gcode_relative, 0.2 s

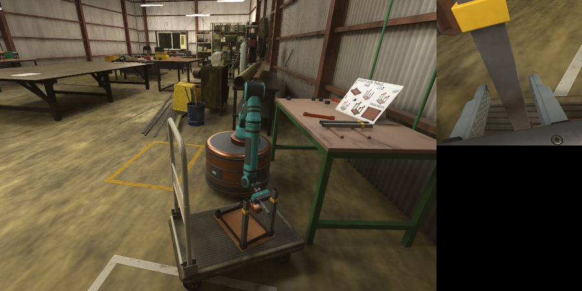R 132 -835 366, 47 -81 -34, -86 -50 0, 47. Base. Camera -163 -1858 1214, -1 91 -40, 100 1 1

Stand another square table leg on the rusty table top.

G91 G1 X-14.9 Y30.0 Z15.2
